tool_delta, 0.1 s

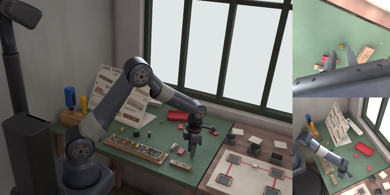R 234 842 1125, 0 100 0, 14 0 -99, 28. Base. Camera 882, 1 45 89, 100 -3 0

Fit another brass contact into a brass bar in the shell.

R500500505500501497500
